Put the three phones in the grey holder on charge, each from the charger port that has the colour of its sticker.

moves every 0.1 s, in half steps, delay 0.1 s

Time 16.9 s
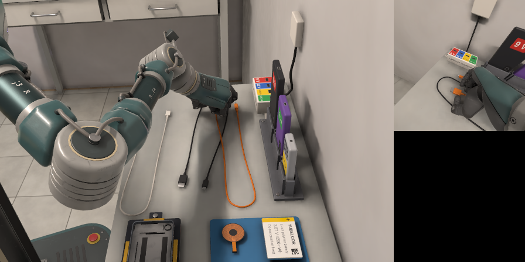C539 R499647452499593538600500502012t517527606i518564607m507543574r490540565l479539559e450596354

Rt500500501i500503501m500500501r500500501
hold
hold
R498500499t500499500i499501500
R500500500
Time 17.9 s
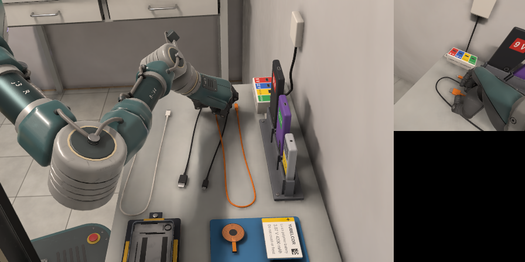C539 R499647452499593538600500502013t517527606i517567608m506543575r490540566l479539559e450596354

R498510501
R498510501
R498510501
R498508501
R498506501
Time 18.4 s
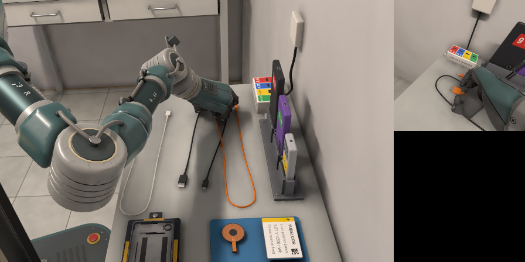C539 R499650452499593538600500502013t517527606i517567608m506543575r490540566l479539559e450598354

R498506501
R498504501
R498504501e502492499
R498504501e502494499
R498506501
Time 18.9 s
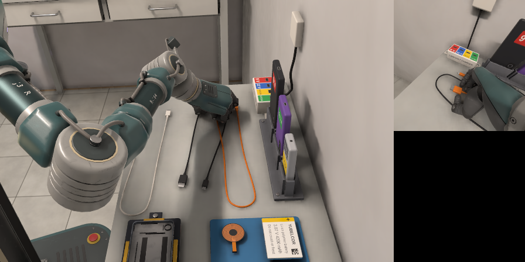C539 R499651452499593538600500502013t517527606i517567608m506543575r490540566l479539559e450597354

R498498501
Rt500499501
hold
hold
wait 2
R498504501t500505500i501495500
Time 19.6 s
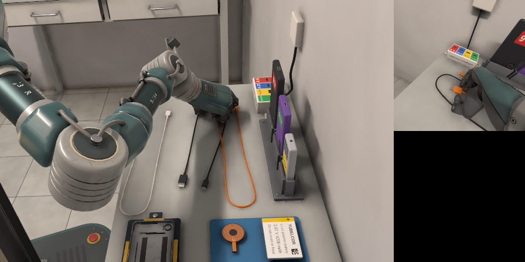C539 R499651452499593538600500502013t517527607i517567608m506543575r490540566l479539559e450597354

R497506503
hold
R499506502i501495500
Ri500495500
Rt499502500i500495500
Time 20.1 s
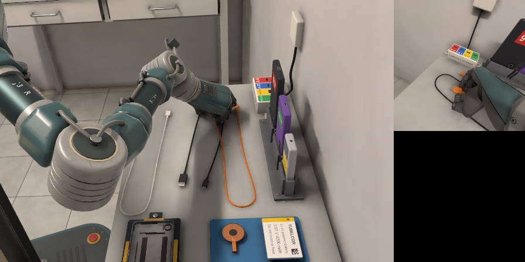C539 R499651452499593538600500502006t518531606i519560608m506543575r490540566l479539559e450597354

Rt500501499i500498499
Rt500507497i501493496m500500497r500500498l500500498
Rt501513495i502488494r500500497
Rt501514494i503487493m500500497l500500497
R498502499498500499500t501517492i503484491m500500497r500500497
R499482502497496497500t503525484i504476482m500500497r500500497l501500498
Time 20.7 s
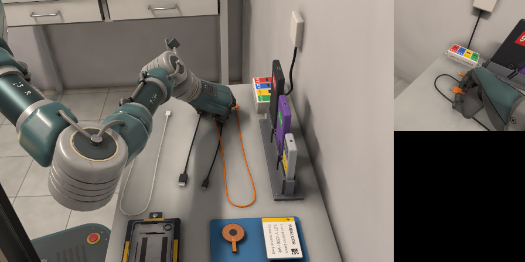C539 R499651452499593538600500502003t519533606i523559608m506543571r490540563l479540557e450597354

R503460505494488490500t503528481i499474480m500500497l501501498
R509448507489478480500t504527482i503474480m500500497r500500497l500501498
R511450507480470474500t503523485i504477483m500500497l500500498
R514454508475466470500t503519489i503479486m500500497r500500497l500500498
R516458509474464468500t503514491i503483489m500500497l500501498
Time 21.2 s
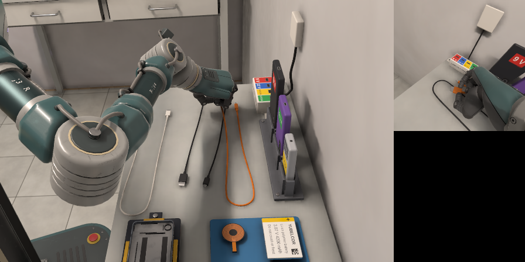C539 R502641453508596527597486521003t516534607i519560609m506543567r491540559l479540554e452593354

R518464509474466466500t503514492i503484490m500500497r500501497l500501498
R518468509474468466500t503515491i503483489l500501498
R518470509474468468500m500501498r499501499
R521472508472468467500t501514492i503484490r499502499l500501499e508476500
R521476506472468467500t502516491i504483489m500501499
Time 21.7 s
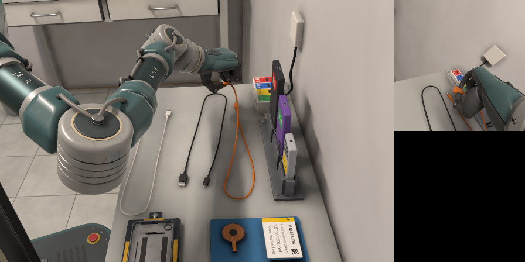C539 R509632454531594510578469555003t518533607i518559609m506544563r490541556l478541551e455588355

R521478506470470467500t501514492i503484490m500501500
R521482506470472467500t502515491i502483489r500501500
R523482508470472465500
R523484506470472465500
R523486506470474465500t501516491
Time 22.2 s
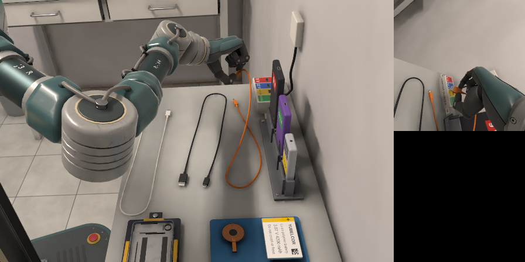C539 R517626455559581497548468582004t518533607i518559609m506545563r490543556l478542551e456585357

R523488506468474464500t502519489i504481487
R524490504468474464500t501515492i503484490
R526494505468476466500t501514492i503485490
R526496503468478466500t501517490i504482488e507488506
R526498503470478467500t501514492i504485490
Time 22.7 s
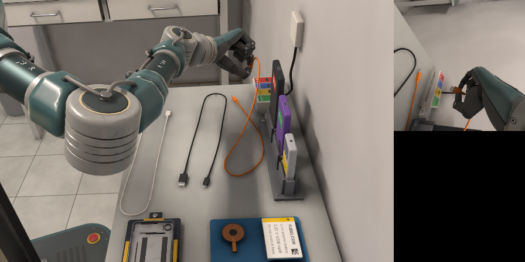C539 R525623456582556494518484597004t517533607i518559609m506545563r490543556l478542551e458583358

R526502503473480470500
R527508501481486478500
R527508501489494487500
R514506502
hold
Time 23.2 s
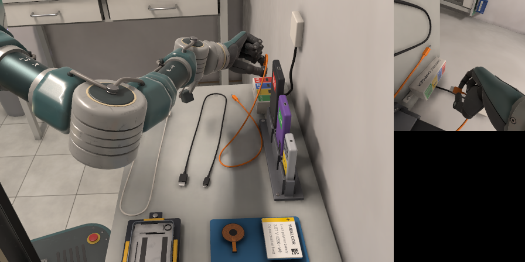C539 R533624456593537496504500600004t517533607i518559609m506545563r490543556l478542551e459583360

R498498501
hold
hold
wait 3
Rt500515492i503484490
hold
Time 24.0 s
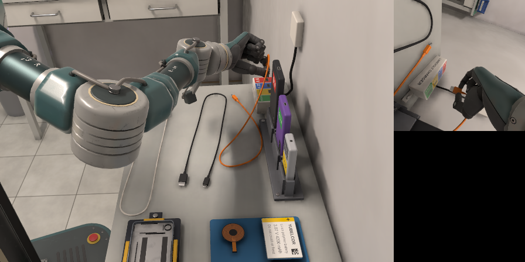C539 R533624456593537496504500600004t517533607i518559609m506545563r490543556l478542551e459583360

hold
hold
hold
hold
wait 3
R499510502503498503500
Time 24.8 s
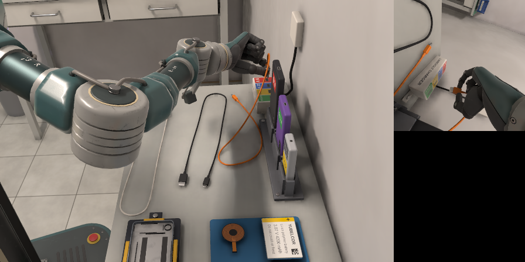C539 R533624456593537496504500600003t516533607i521559609m506545563r490543556l478542551e459583360

R502522501507498506500
R504534499512500508500
R506540500514500508500
R506536502512498510500
R504524501507498506500t503514492
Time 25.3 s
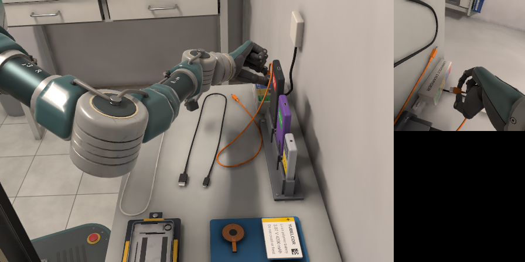C539 R534633456590543500504491600003t516533607i521559609m506545563r490543556l478542551e458590360

R499510502504500501500
R498504501
R498500501
hold
R498502501
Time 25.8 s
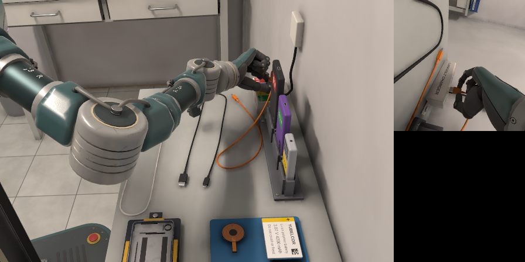C539 R535635457589545502504488599003t516533607i521559609m506545563r490543556l478542551e457591360

R498502501
R498504501
R498506501t503516490i500484489
R498508501t504519488i501481487
R498510501t505522486i502479485
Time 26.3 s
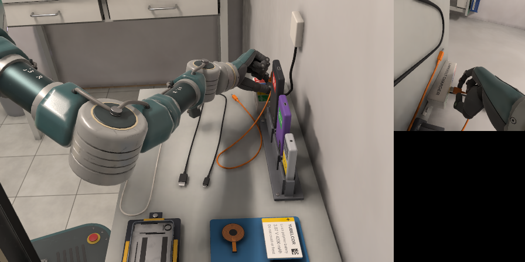C539 R535636457589545502504488599004t515533606i520559609m506545563r490543556l478542551e457592360

R498512501t506524484i504476482
R498512501t507527481i506474479
R498514501499500502500t508529478i507472476
hold
R496514501t508529478
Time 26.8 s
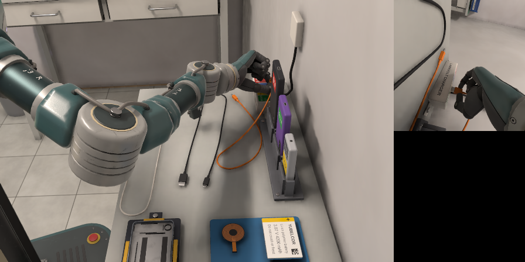C539 R535636457589545502504488599003t514534606i518560610m506545563r490543556l478542551e457593361

hold
hold
R496504501
R496496501
R498492501
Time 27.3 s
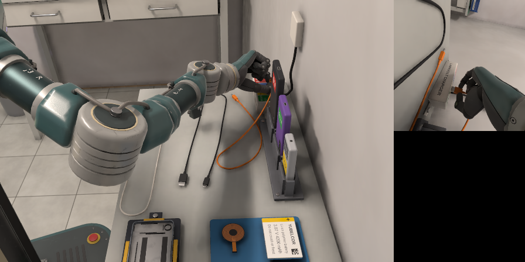C539 R535636457589545502504488599003t515534606i518560610m506545563r490543556l478542551e457592361

R498490501
Rt506525482i506473479r500501499
Rt504521486i506476483m500501498r500501498l500501499
Rt502517489i504480487
Rt501514491i503484490l500500499
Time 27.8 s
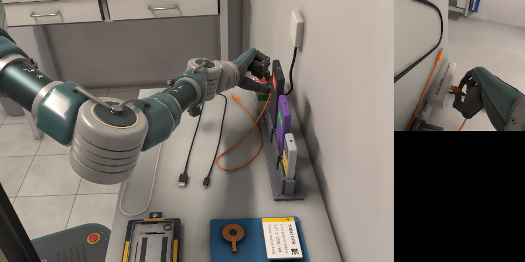C539 R535635457589545502504488599004t518534607i518559610m506546561r490544554l478543550e457591360

Rm500499500l500499500
hold
Rm500499501r500500501l501499501
R498498501
hold
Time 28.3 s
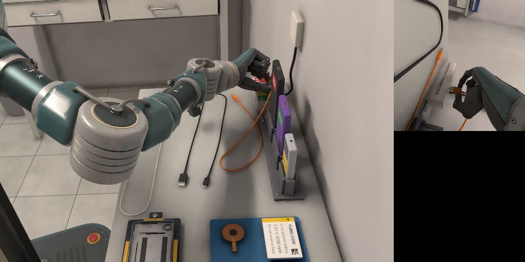C539 R535635457589545502504488599003t517534606i520559609m506545562r490544555l478542550e457591360

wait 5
R498498501499500496500
R498498501498500491500
R498500501497502489500e499508502
R499500502495502486500
R499498504497500489500
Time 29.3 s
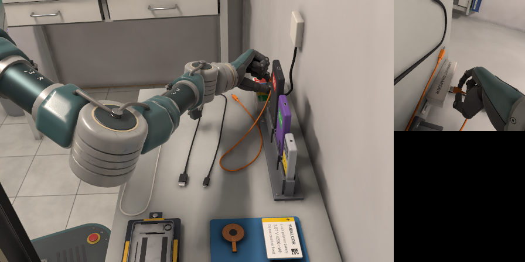C539 R535635456592538500504490599003t517534606i520559609m506545562r490544555l478542550e457593361

R498498501498500491500
R498500501
hold
R498500501
R498502501
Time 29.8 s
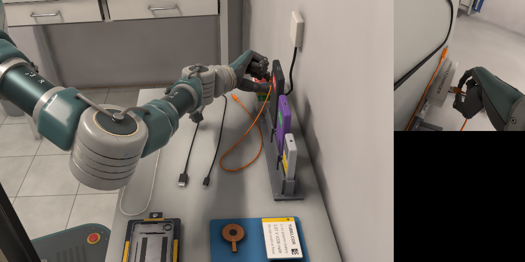C539 R536635457594535500503491600003t517534606i520559609m506545562r490544555l478542550e457595361

R498502501
R498504501
hold
R498504501
R498508499t502514492m500500501
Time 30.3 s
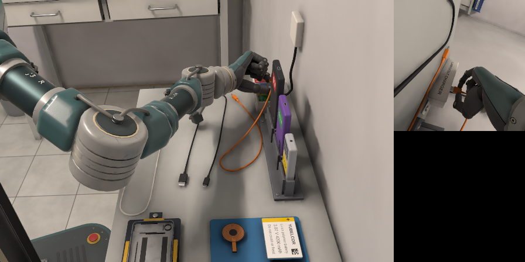C539 R536635457594535500503491600003t517534606i520559609m506545562r490544555l478542550e457595361

R498510499t503517490i502481487
R498510501t504520488i503479485
R498512501t505522486i504477482
Rt506525483i506474480
R498510501t507527480i507472477
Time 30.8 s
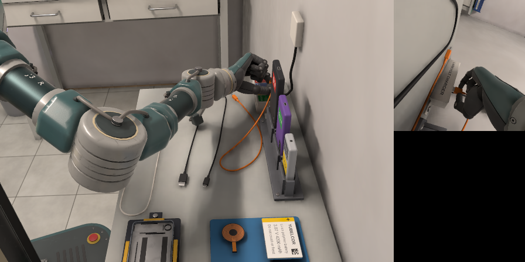C539 R536636457594534500503491600004t515534606i518560610m506545563r490544555l478542550e456596361

Rt507529479i507472475
hold
Rt507528479i507471475
hold
hold
R498502501
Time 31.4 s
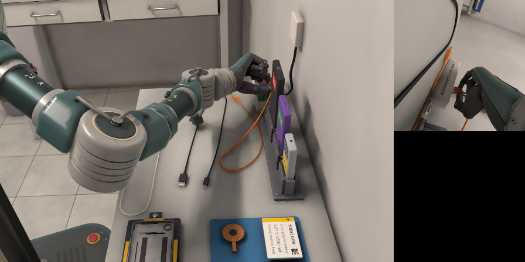C539 R536636457594534500503490599003t515534606i518560610m506545563r490544555l478542550e456596361

R498496501
R498490501
R498486501
Rt506526481i506472477
Rt505523485i505475481m500501499r499500499l500501500
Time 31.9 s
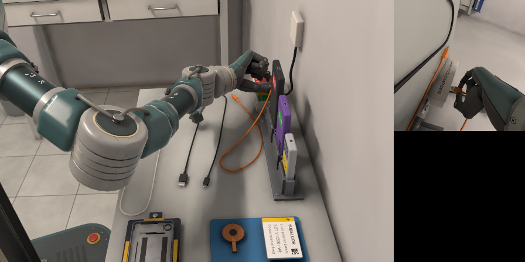C539 R536635457594535500503491600003t516534606i518560610m506545563r490544555l478542550e457595361

Rt504519488i504478484m500501498r499501498l500501499
R498498501t503515491i503482488
Rt503514492i503484489r500501500
Rm500499501r500500501l500500501
hold
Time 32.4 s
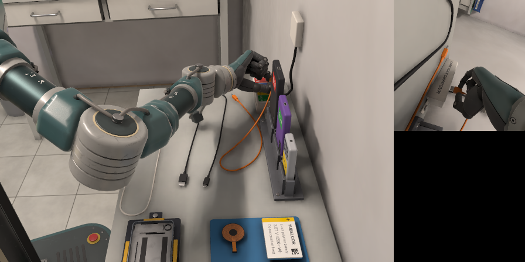C539 R536635457594535500503491600004t518533607i518559609m506546561r490544555l478543550e457595361

hold
hold
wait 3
R498498501496500499500
R496498501490500499500
R495498503485500500500
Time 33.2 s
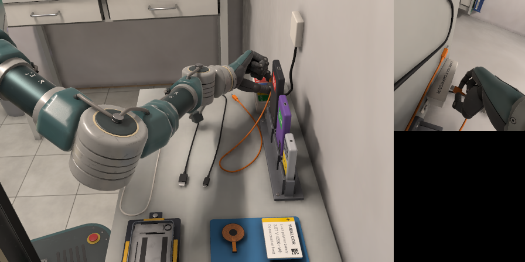C539 R536635457594535499503493600004t518533607i518559609m506545562r490544555l477543550e457594361

R495498503484502500500
R493498502482500499500
R494498500484500498500t500515492i503485491m500500501r500499500l501499500
R496498501488500499500
R496500501492500500500
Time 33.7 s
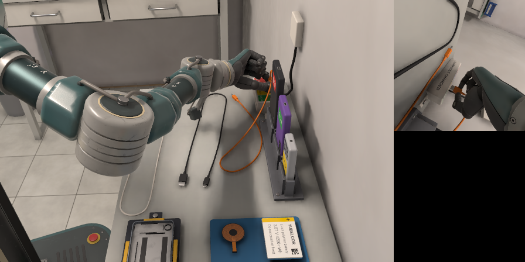C539 R535635456594533494504507600004t518533607i519559609m506545562r490543555l478542551e460589363

R498500501
hold
R498502501
hold
R498502501
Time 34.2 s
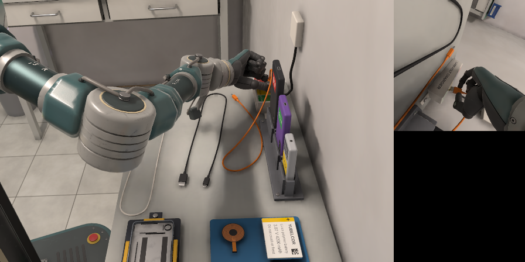C539 R535635456594533493503510599004t517533606i520559609m506545563r490543555l478542550e460589363

R498502501
R498504501
R498504501
R498506501t503516491i502483489
R498508501t504519489i502481487
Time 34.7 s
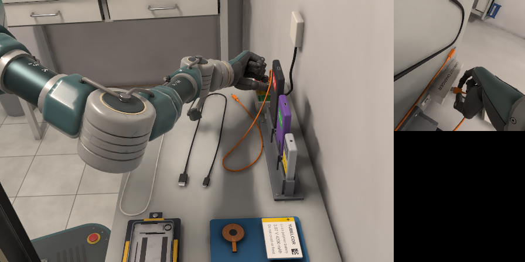C539 R535636457594533493504510599003t515533606i520559609m506545563r490543555l478542550e460589363

R498510501t505521486i504478484
R498510499t506524484i506476482
R498512499t506526481i506474478
Rt507529479i507472476
hold
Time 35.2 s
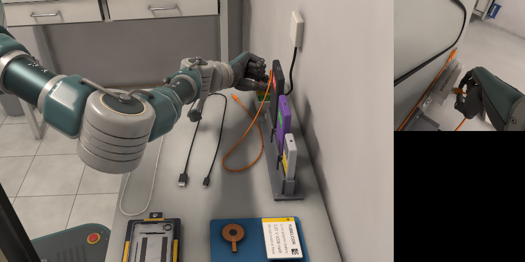C539 R535636457594532494503510599003t514534606i518560609m506545563r490543555l478542550e460590364

R496512499t508528479
Ri507471475
hold
R498510499
R498504499
